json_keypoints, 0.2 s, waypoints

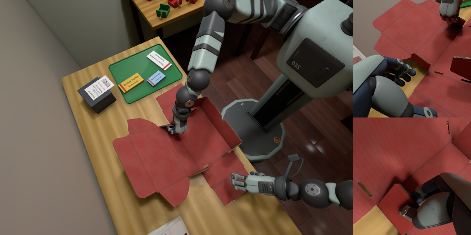R 608 -157 61, 30 -52 -80, 18 86 -49, 0, tips 15 34 103, 18 44 105, 6 41 104, -11 39 103. L 524 150 110, -5 -38 -92, -87 46 -14, 60, tips 12 -3 104, 18 -75 105, 4 -76 106, -11 -76 102. Base. Camera 731 77 759, -20 -33 -92, -82 57 -3
{"right": {"points": [571.7, -94.8, 157.1, 606.5, -165.5, 66.1, 610.0, -148.4, 56.3], "thumb": [14.6, 33.6, 102.9], "index": [17.6, 43.7, 104.9], "middle": [5.8, 41.3, 103.6], "ring": [-10.6, 38.9, 102.8]}, "left": {"points": [529.7, 195.9, 220.9, 489.0, 169.0, 104.3, 558.8, 131.9, 115.8], "thumb": [12.4, -2.9, 104.3], "index": [17.9, -75.1, 105.1], "middle": [3.5, -75.7, 105.5], "ring": [-10.6, -75.7, 102.4]}, "base": [0.0, 0.0, 0.000]}

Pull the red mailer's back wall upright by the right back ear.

{"right": {"points": [590.8, -95.7, 158.9, 613.8, -166.9, 64.6, 617.0, -149.9, 54.6], "thumb": [15.9, 63.7, 84.8], "index": [15.5, 21.0, 91.8], "middle": [3.8, 31.6, 97.5], "ring": [-10.1, 37.3, 101.7]}, "left": {"points": [530.8, 241.5, 204.9, 486.4, 200.4, 93.8, 560.6, 171.6, 103.7], "thumb": [12.6, -3.1, 104.3], "index": [17.9, -75.4, 105.1], "middle": [3.6, -75.9, 105.6], "ring": [-10.5, -75.8, 102.4]}, "base": [0.1, 0.0, 0.000]}
